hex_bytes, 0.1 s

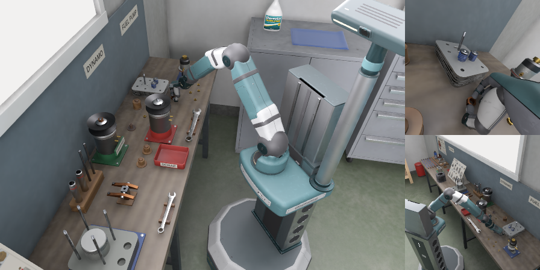R -142 990 1330, -23 97 -8, -34 0 94, 6, tips 18 31 106, 18 61 108, 6 44 67. Base. Camera 986, 1 68 73, 100 -1 0

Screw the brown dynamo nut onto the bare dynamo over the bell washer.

81B7FE7A9800800800FFF8008008008008008008008007EF800800800
